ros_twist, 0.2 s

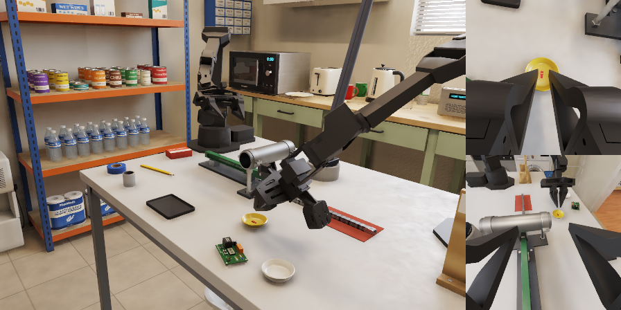R 259 -144 1045, 18 87 -45, 98 -15 10, 66. L 383 101 901, 0 -64 -77, -100 -6 4, 14. Camera 915 603 1256, -63 -71 -31, -75 66 2

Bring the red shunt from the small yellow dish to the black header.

right_twist: {linear: {x: 0.000, y: 0.000, z: 0.000}, angular: {x: 0.00, y: 0.00, z: 0.00}}
right_gripper: {position: 0.066}
left_twist: {linear: {x: 0.000, y: -0.020, z: -0.079}, angular: {x: -0.02, y: -0.02, z: -0.07}}
left_gripper: {position: 0.014}
